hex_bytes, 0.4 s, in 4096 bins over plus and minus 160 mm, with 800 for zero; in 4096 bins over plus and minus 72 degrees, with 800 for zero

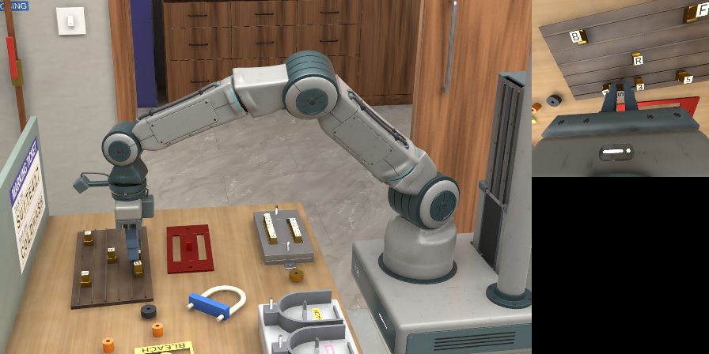R -257 690 1267, 0 100 0, -10 0 99, 12. Base. Camera 737, 0 39 92, 100 0 0

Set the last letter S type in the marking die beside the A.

4D19746128018009FBFFB800800800
